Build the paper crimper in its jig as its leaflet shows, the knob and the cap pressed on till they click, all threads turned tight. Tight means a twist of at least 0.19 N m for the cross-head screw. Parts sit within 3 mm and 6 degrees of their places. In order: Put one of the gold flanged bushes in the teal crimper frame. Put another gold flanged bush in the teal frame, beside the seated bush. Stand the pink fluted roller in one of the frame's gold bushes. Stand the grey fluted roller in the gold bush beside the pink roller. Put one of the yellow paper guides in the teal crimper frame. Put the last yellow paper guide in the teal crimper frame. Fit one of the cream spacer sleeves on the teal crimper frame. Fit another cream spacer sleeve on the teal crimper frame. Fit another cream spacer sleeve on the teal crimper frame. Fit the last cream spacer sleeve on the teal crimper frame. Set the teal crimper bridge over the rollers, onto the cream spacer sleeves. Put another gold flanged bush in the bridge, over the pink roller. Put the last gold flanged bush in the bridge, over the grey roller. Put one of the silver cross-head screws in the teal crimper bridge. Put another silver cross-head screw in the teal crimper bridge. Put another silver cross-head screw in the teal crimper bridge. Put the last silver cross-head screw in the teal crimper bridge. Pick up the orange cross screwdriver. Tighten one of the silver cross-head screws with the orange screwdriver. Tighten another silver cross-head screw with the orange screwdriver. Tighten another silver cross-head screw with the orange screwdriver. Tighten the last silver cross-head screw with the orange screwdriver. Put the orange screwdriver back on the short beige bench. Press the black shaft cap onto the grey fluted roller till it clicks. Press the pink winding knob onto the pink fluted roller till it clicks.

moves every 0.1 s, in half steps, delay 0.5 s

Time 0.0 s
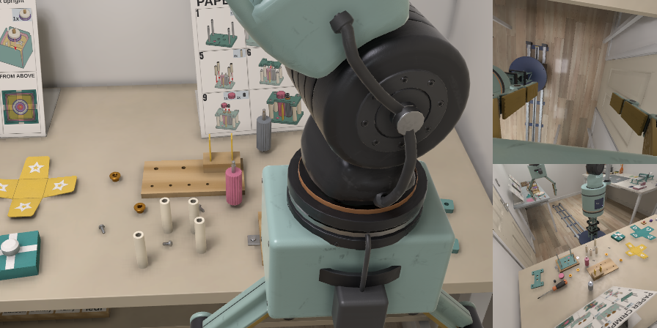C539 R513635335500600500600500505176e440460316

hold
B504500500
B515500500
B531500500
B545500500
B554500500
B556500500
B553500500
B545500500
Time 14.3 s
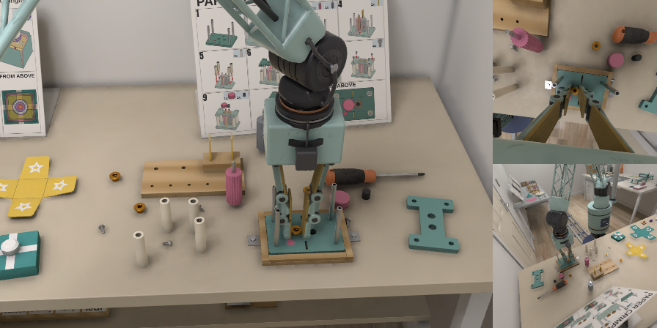C539 R517707464500600500600500505020e454538411

hold
hold
R500480500
R500458500
R500430500
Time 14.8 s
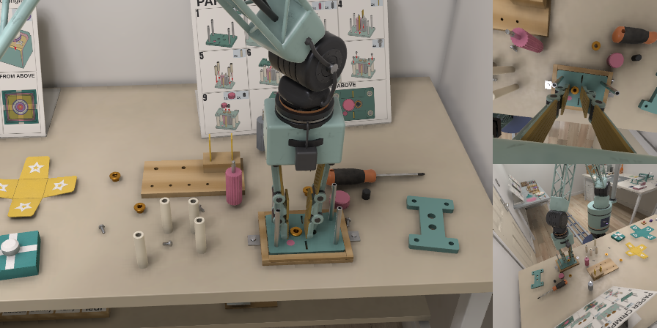C539 R517707464500600500600500505031e454538411

R500418500
R499406502500502500500
R500410507500508500505
R504432524499530502500
R511456539499552502500
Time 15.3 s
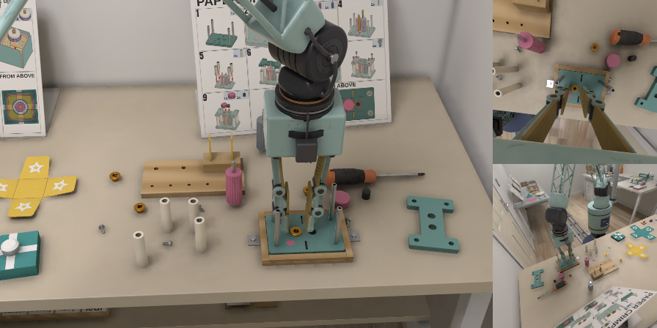C539 R517699464500600500600500505031e451533408

R512484549496564502500
R512500549499566502500
R514512550500566500500
R512514549501568498500
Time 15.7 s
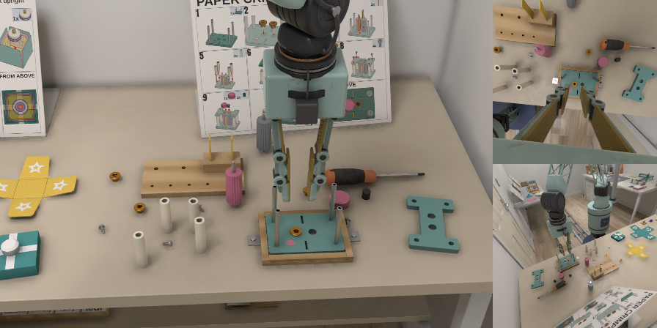C539 R517681466501600501600499496036e445526404

R513520552501568498500
R512526549501566498500
R515538549503566499500
R512548549503566499500
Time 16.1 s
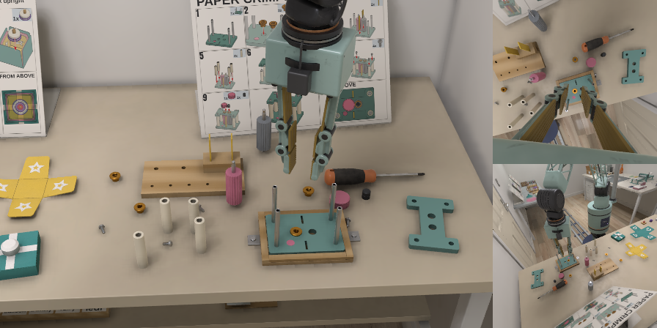C539 R520679476500600499588500452036e447531410

R512566549503564499500
R510578546501558498500
R507574527501536498500
R503554511504516498500
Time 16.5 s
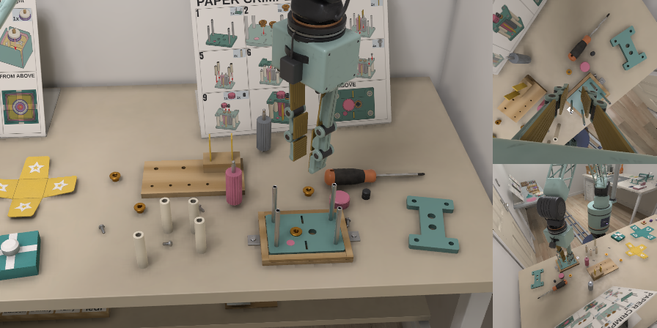C539 R522684486500600499555499417036e450539417

R500528500
hold
hold
hold
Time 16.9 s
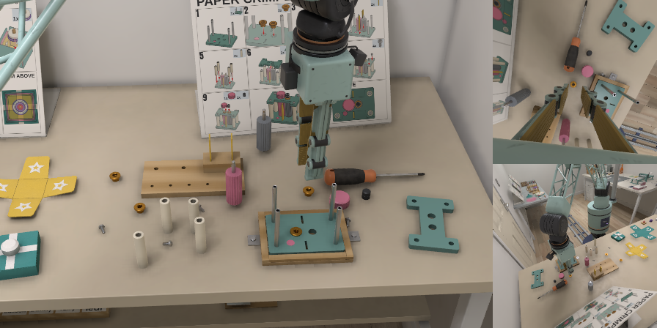C539 R524699495499600498519498402036e455550426

R500518500
R500536500
R500542500
R500530500
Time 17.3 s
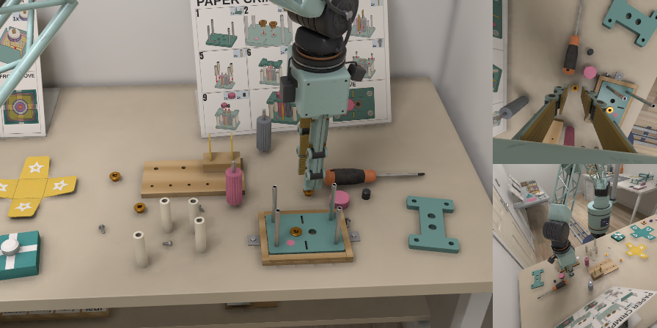C539 R524702495500600500518500402036e456551426

R500514500
hold
hold
R500498500500498500477
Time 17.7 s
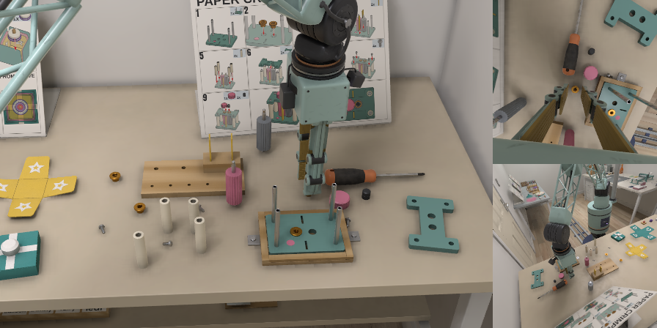C539 R524708495500600500518500402036e457554428

hold
R500500500500500500500
hold
hold
hold
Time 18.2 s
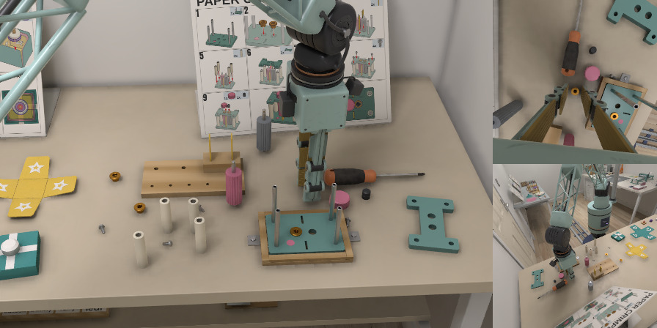C539 R524710495500600500518500402036e458555428

hold
hold
hold
hold
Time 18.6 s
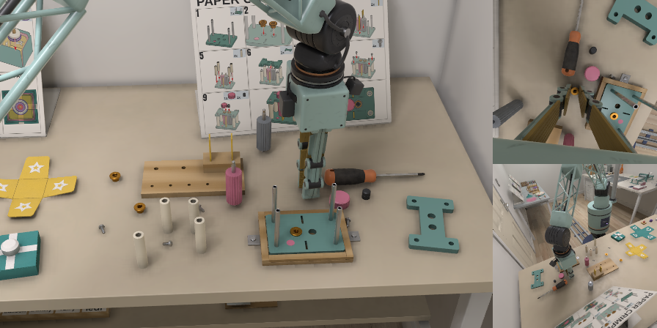C539 R524710495500600500518500402021e458555428

R501502498
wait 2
R500502500
hold
R500500500
R500484500
R500462500
R499432497
R501414491
R501404475
R499402455
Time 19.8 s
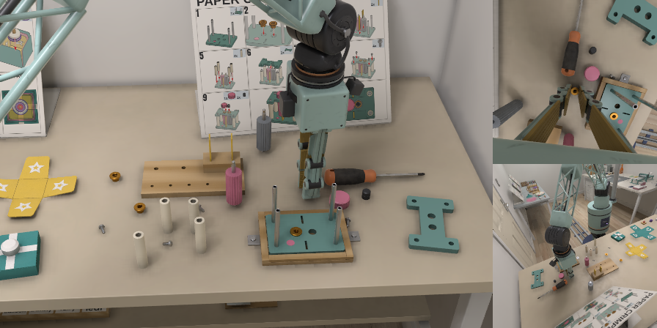C539 R524709495500600500518500402021e457554428

R498414429
R499432408
R500464395
R501496393
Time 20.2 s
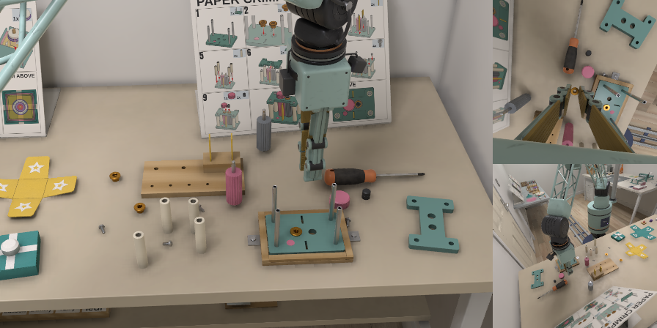C539 R524693493501600500518500402021e453545422

R501540424
R500574461
R500596488
R499594497
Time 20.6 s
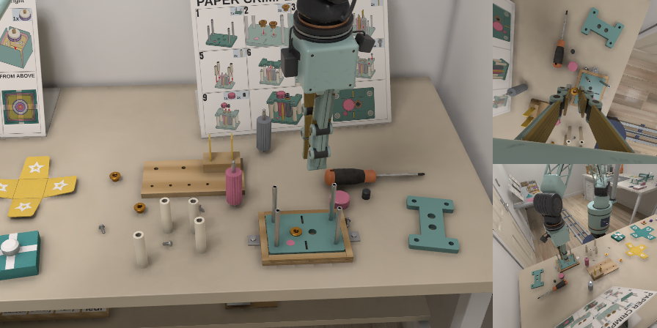C539 R524679476501600502518501402021e448531408

R500574500
R502554501
R500528500
hold
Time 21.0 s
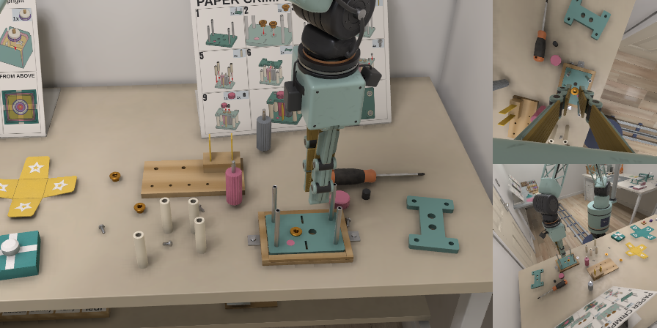C539 R524691465499600500518500402021e453533406

hold
R500500500
R500502500
R498508499
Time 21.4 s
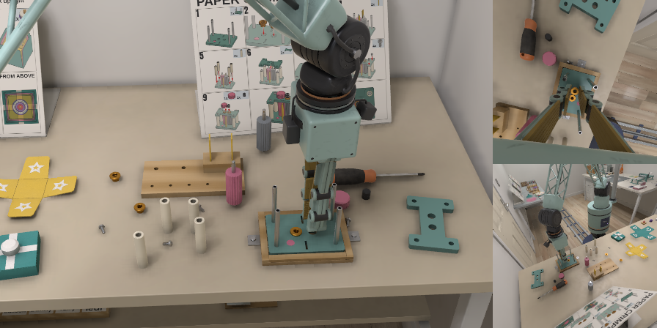C539 R524703465500600500518500402021e457539410

R497514498
R498520499
R500516500
R500510500
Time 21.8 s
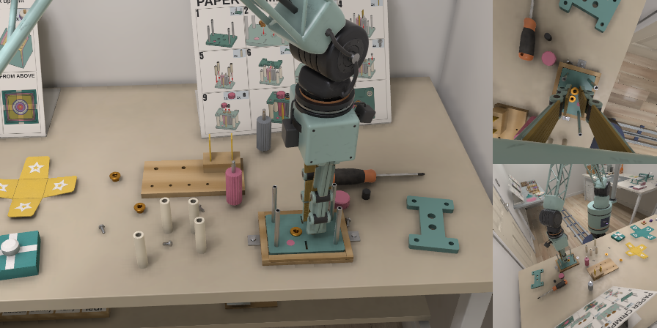C539 R524703465500600500518500402021e457539410

hold
hold
R500500500500500500510
R500500500500500500509
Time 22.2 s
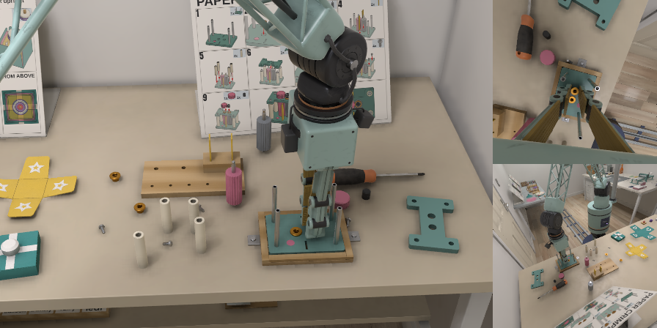C539 R524706465500600500518500402021e458540411

hold
hold
hold
hold
R500482500
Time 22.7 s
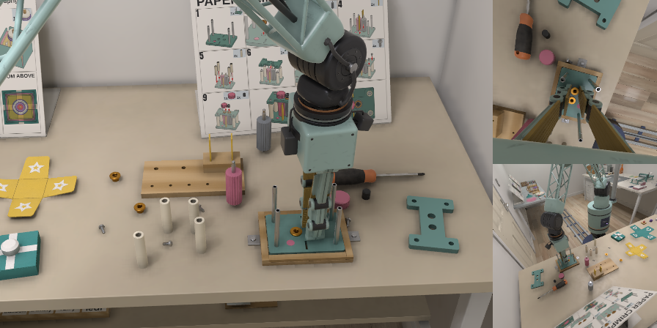C539 R524707465500600500518500402021e458540411

R500458500
R500428500
R499412502
R496404502
R489408507499500502512
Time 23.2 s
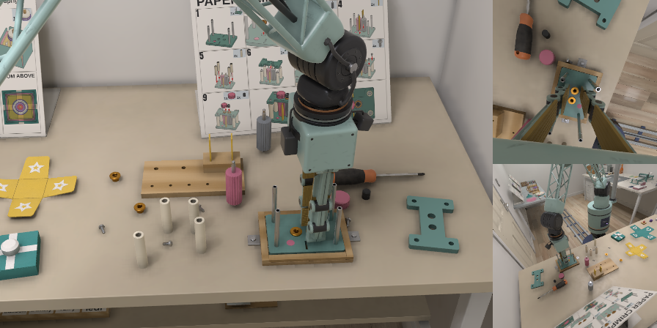C539 R524706465500600500518500402030e457540410

R462428524
R431452545
R405476562
R397490567
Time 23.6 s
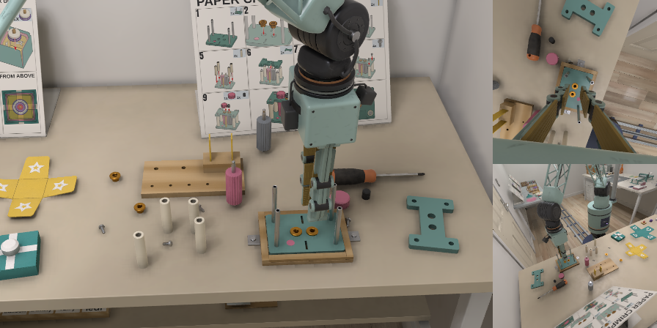C539 R523689465501600500518500402030e451532406

R393498569
R397500567
R418506551
R448510532
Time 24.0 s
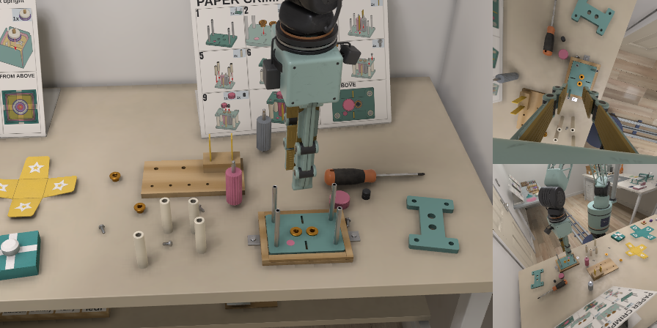C539 R511678473501600500518500402042e441525406

R477510514
hold
R500502500
hold
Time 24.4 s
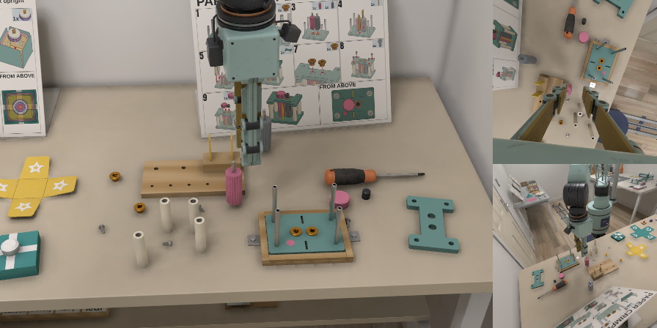C539 R491678486501600499518499402042e430523413

R500502500
R502512501500500500500
R502526501
R501544503
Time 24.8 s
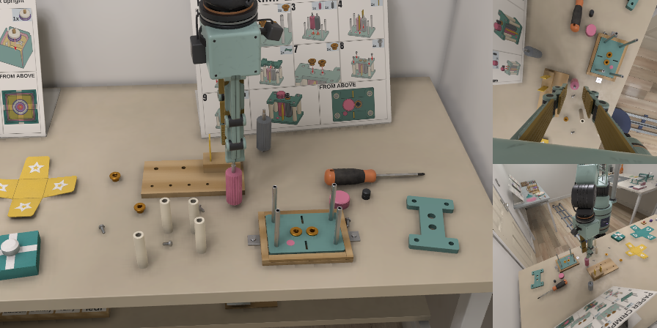C539 R488679488500600500518499402042e429523414

R500556500
R500564500
R500560500
R500542500
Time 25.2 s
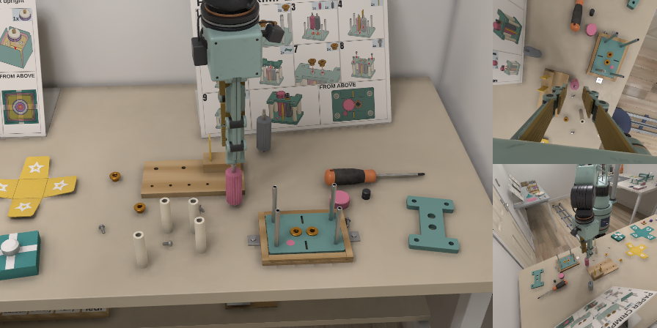C539 R489681488500600500518500402042e430524415

R500522500
R500508500
hold
hold
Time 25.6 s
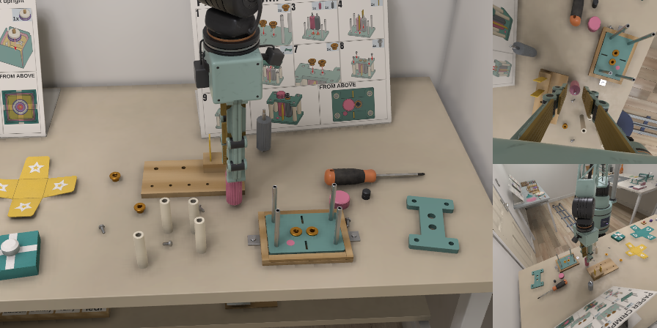C539 R489693488500600499518499402042e434530420

R500498500500500500478
hold
R500500500
hold
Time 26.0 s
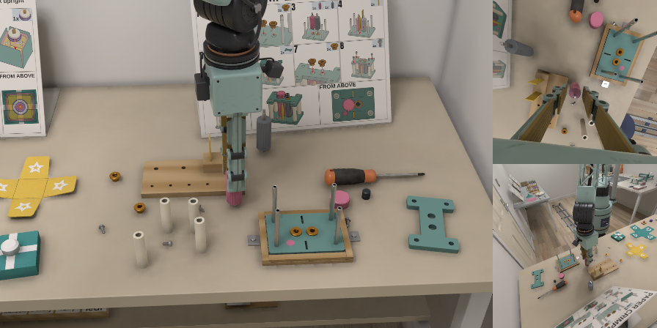C539 R489697488500600500518500402042e435531421

hold
hold
hold
R500500500500500500490
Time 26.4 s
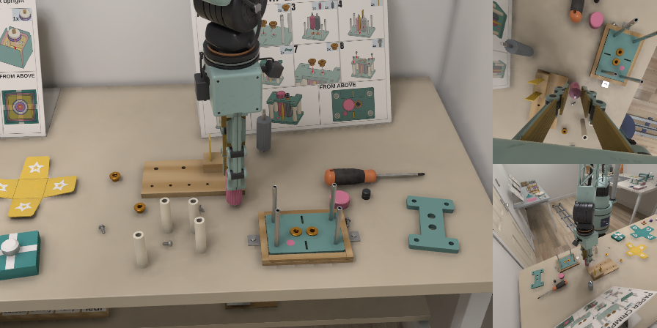C539 R489696488500600500518500402028e435531421

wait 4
R500482500
R501460498
R511430490
R524414479
R542406465
R558410453
R573422441
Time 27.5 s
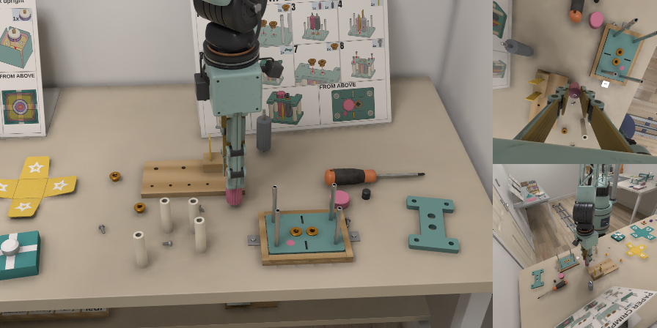C539 R489694488500600500518500402027e433529420

R578440435
R581484432
R576532438
R557582455
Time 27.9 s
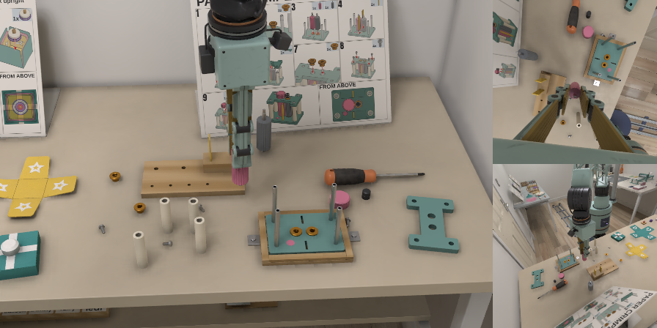C539 R494677483501600500518500402027e432522409

R533602473
R513594487
R503564495
R500530500
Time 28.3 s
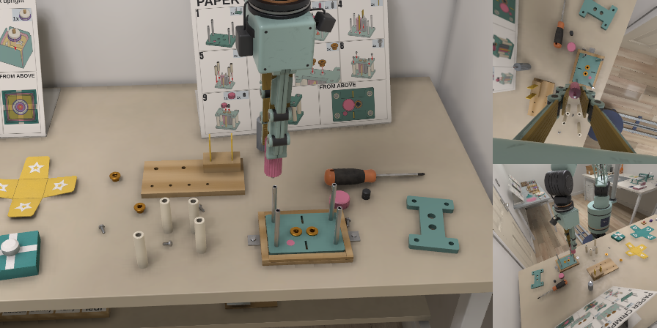C539 R510668470499600501518501402027e439521401

hold
R500502500
hold
hold
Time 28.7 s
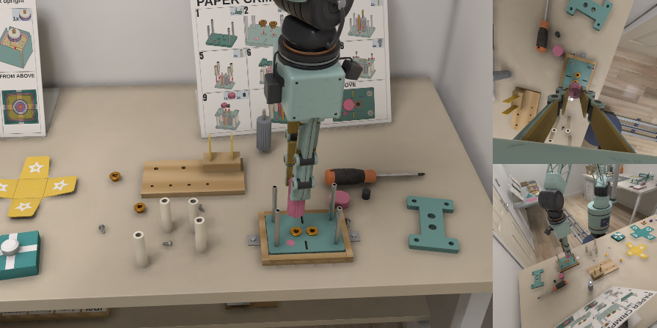C539 R516686465499600499518500402027e447529405

hold
R501506498
R501512498
R501516498
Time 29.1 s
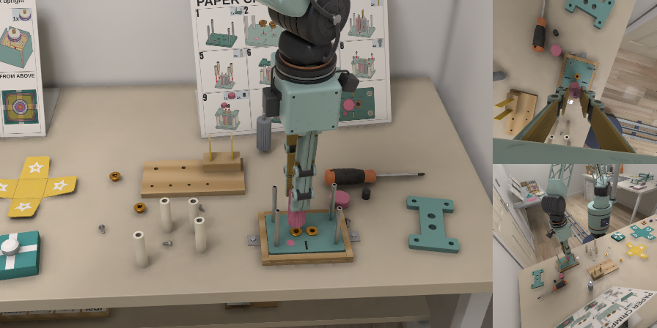C539 R516688465500600500518500402027e447529405

R500514500
R500514500
R500512500
R500508500
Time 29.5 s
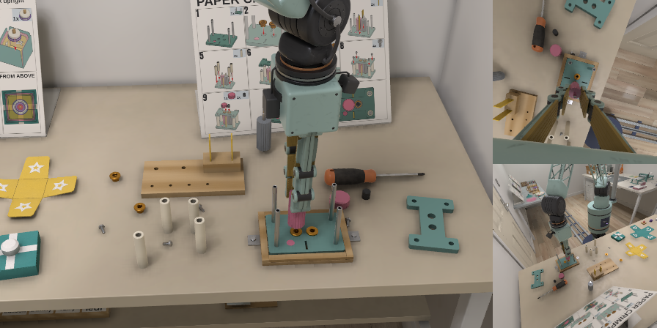C539 R517690465500600500518500402027e448529406

hold
hold
R500500500
R500502500500500500512
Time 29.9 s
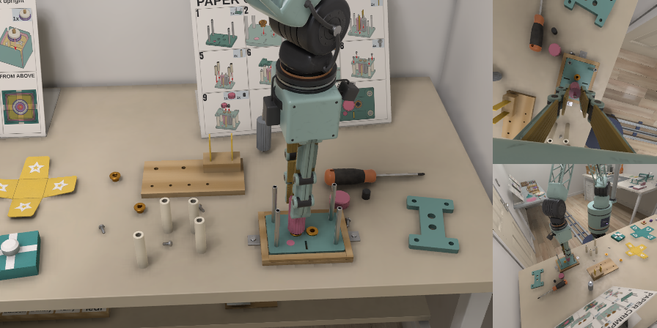C539 R517693465500600500518500402027e449531407

hold
hold
R500500500
hold
hold
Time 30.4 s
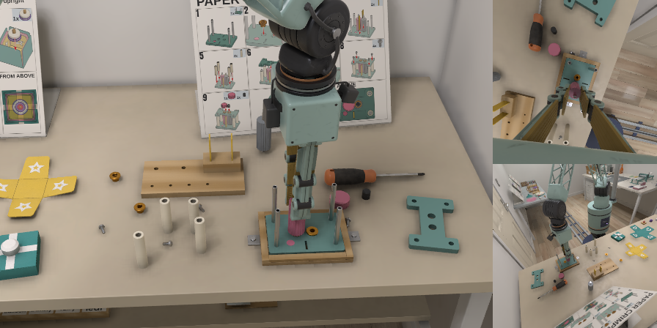C539 R517693465500600500518500402027e449531407

R500480500
R500458500
R499430502
R498420508500500500503
R493428540
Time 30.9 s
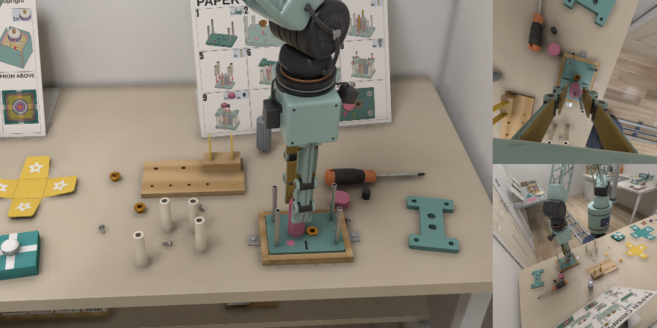C539 R517694465500600500518500402040e449531407

R484448574
R480482604
R474498617
R474508625
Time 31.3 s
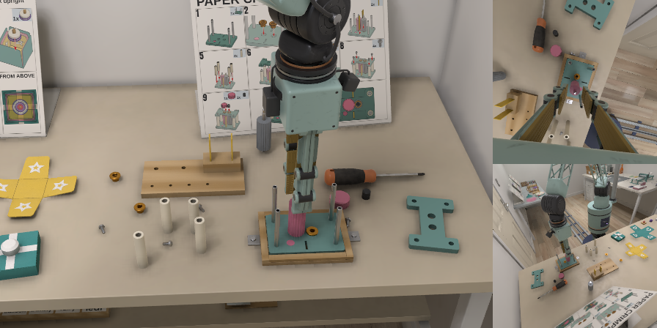C539 R517684465500600500518500402040e445526403

R474510625
R474508625
R473510626
R473508624
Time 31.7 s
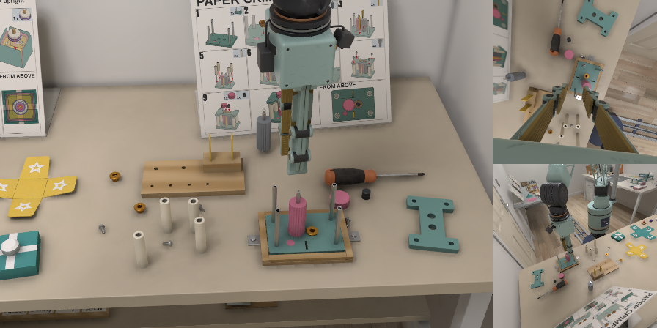C539 R513674480500600499518499402043e441529412

R475510620
R480516593
R486520562
R495514527
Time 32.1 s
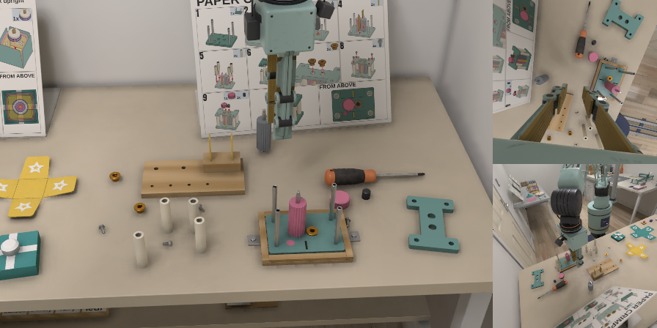C539 R508675506500600498518498402043e440540428

R500506512
hold
R500502500
R500502500
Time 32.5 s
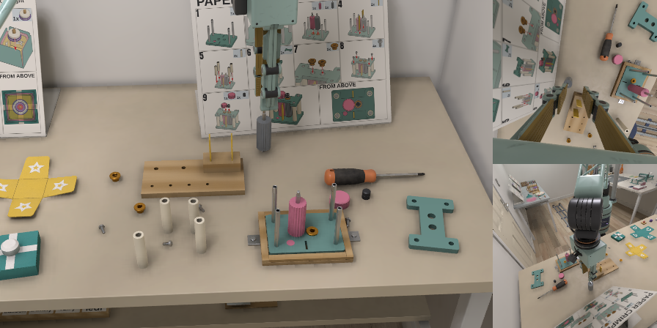C539 R503677527500600498518498402043e439551440

R502510501
R502526501
R502546501
R502560501
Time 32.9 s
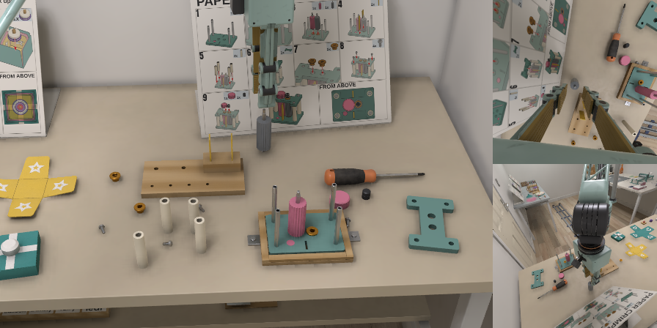C539 R503679529500600499518499402043e439551440

R502566501
R500560500
R500542500
R500524500
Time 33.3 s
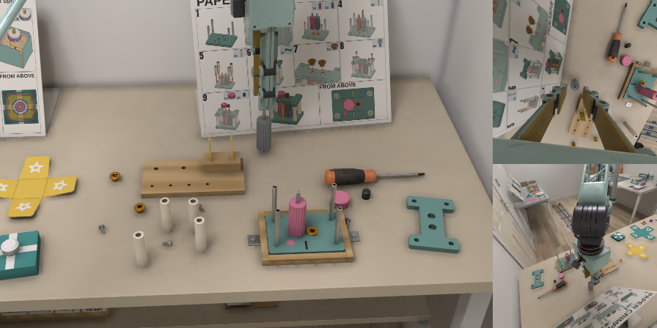C539 R503682529500600500518500402043e440553441

R500508500
hold
hold
R498498499502500501478
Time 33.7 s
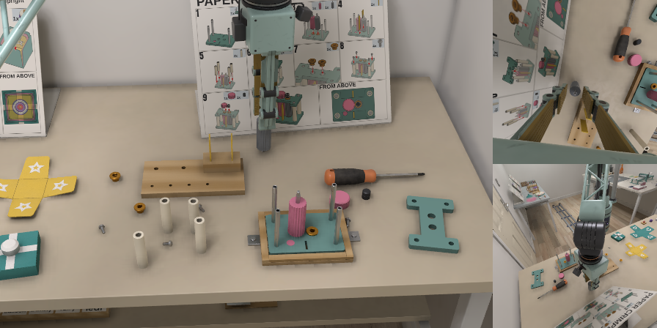C539 R503694529500600499518499402043e442558444

hold
R500500500
hold
hold
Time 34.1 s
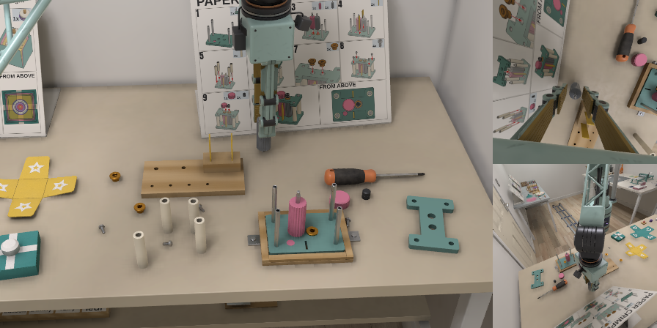C539 R503697529500600500518500402043e442558444

hold
hold
R500500500500500500490
hold
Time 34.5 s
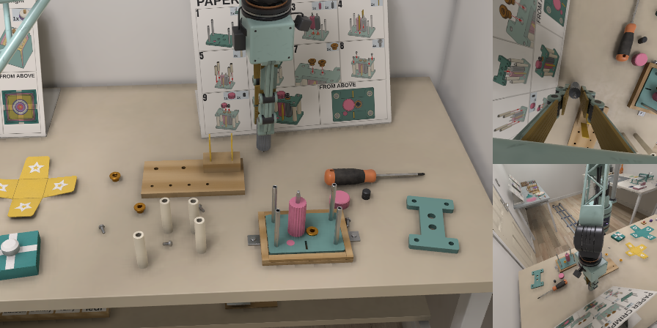C539 R503696529500600500518500402028e442558444

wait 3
R500482500
R500460496
R509436473
R518430446
R530434415
R536444398
R539454388
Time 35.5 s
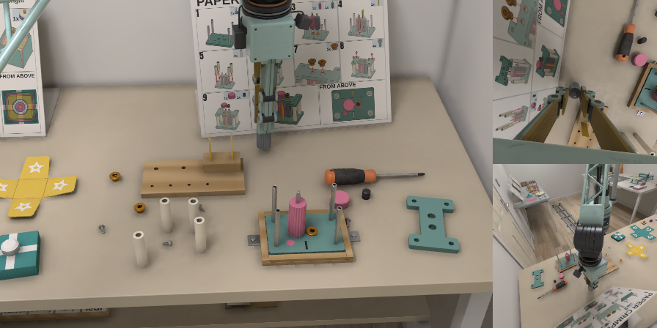C539 R503693529500600500518500402027e442556442

R537454387
R537452387
R539452388
R540452386
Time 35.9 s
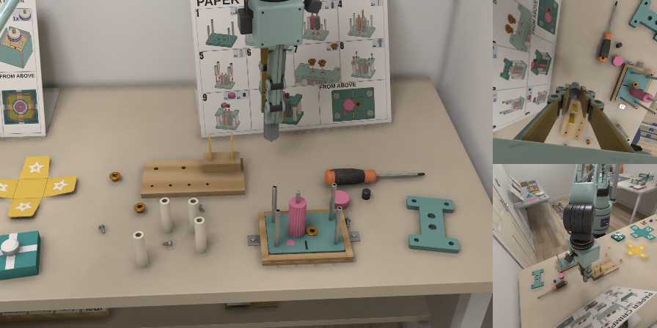C539 R508680514500600502518502402027e442543430

R537456387
R538468390
R535490399496500500500
R524534433
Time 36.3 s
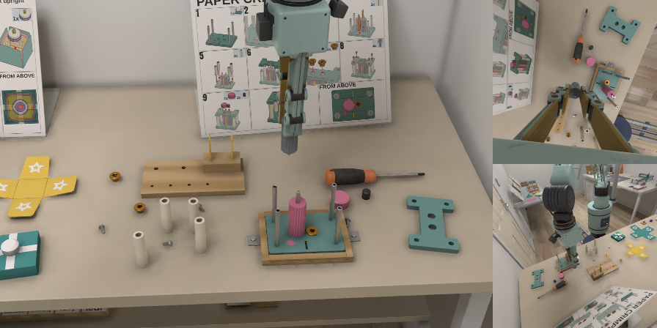C539 R516670491500600502518502402027e443531414

R510574471
R505600496
R499598502
R499578502
